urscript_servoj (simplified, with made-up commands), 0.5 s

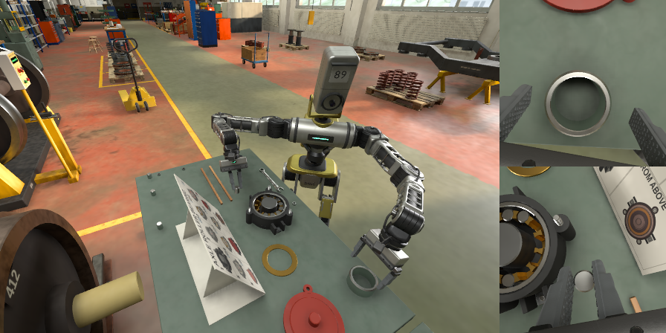R joints 95 91 -83 123 -84 69 0, 404 -327 135, 44 27 -86, 54 -84 1, 21. L joints 87 21 -72 44 -94 85 -34, 642 169 94, 17 -26 -95, -83 -55 0, 103. Torso joints 355. Base. Camera 1127 -95 774, -79 -19 -58, -24 97 0
right: servoj([1.6650, 1.5882, -1.4565, 2.1504, -1.4665, 1.2068, 0.0054])
right: rq_move(206)
left: servoj([1.5175, 0.3640, -1.2592, 0.7719, -1.6420, 1.4760, -0.5981])
left: rq_move(15)
set_torso([0.355])
set_base([0.000, 0.000, 0.0000])

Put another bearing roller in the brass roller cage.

right: servoj([1.7297, 1.4476, -1.5447, 2.2564, -1.3520, 1.1651, -0.1754])
right: rq_move(213)
set_base([0.000, 0.000, -0.0002])
